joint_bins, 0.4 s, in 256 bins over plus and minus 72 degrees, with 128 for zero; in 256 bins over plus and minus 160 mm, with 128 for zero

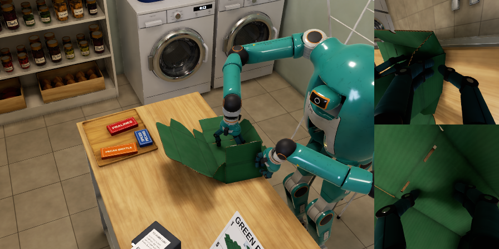R joints 81 43 -71 88 82 -84 -63, 491 -108 869, 0 1 -100, -58 82 1, 71, tips 0 -45 146, 12 44 147, -12 44 147. L joints 65 53 -53 101 93 -72 -45, 456 83 914, -3 -49 -87, 17 86 -49, 6, tips 0 11 145, 12 -12 148, -12 -12 147. Torso joints 478. Base. Camera 1157 926 2044, -32 -69 -65, -91 41 0

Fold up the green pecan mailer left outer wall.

128 128 128 128 128 128 128 149 128 128 128 128 128 128 128 129 128 97 141 147 135 137 157 87 13 128 128 128 128 128 128 128 129 127 128 128 128 128
